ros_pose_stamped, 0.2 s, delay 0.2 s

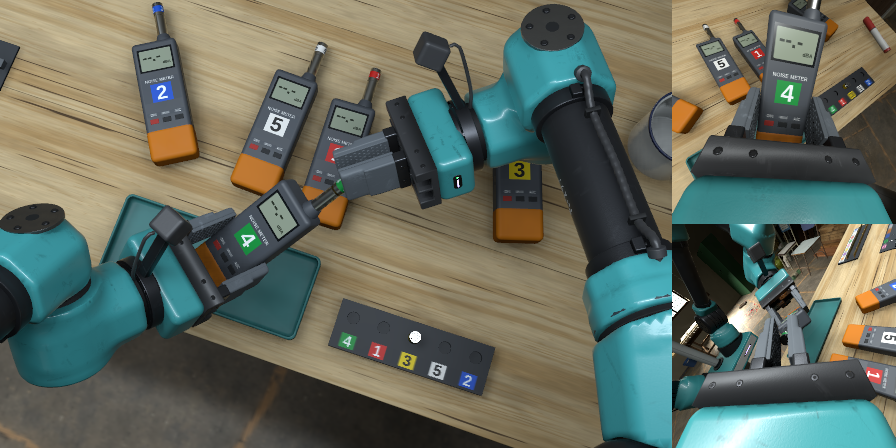R 693 19 203, -41 91 -8, 84 34 -41, 12. L 620 128 128, 54 -69 -49, -79 -61 0, 55. Camera 491 11 920, 21 2 -98, 11 -99 0
right_pose: {position: {x: 0.6928, y: 0.0195, z: 0.2034}, orientation: {x: -0.521, y: -0.518, z: -0.240, w: 0.635}}
right_gripper: {position: 0.0122}
left_pose: {position: {x: 0.6200, y: 0.1278, z: 0.1276}, orientation: {x: 0.775, y: -0.380, z: 0.454, w: 0.221}}
left_gripper: {position: 0.0547}

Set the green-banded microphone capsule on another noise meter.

right_pose: {position: {x: 0.6934, y: 0.0212, z: 0.2015}, orientation: {x: -0.622, y: -0.437, z: -0.201, w: 0.618}}
right_gripper: {position: 0.0080}
left_pose: {position: {x: 0.6201, y: 0.1279, z: 0.1279}, orientation: {x: 0.774, y: -0.381, z: 0.455, w: 0.222}}
left_gripper: {position: 0.0447}
